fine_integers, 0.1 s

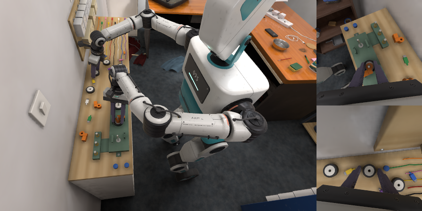R 571 -429 837, 23 -10 -97, -38 -92 0, 63. L 476 -34 869, 15 34 -93, 92 -40 0, 33. Base. Camera 460 404 1617, -23 -53 -82, -96 26 10
57110,-42920,83737,30091,-5995,3861,6259,47566,-3437,86886,-24187,-15907,-4713,3303,0,0,0

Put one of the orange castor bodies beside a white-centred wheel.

57088,-42874,83679,30093,-5994,3871,6259,47567,-3440,86853,-24212,-15898,-4722,3710,2,2,2
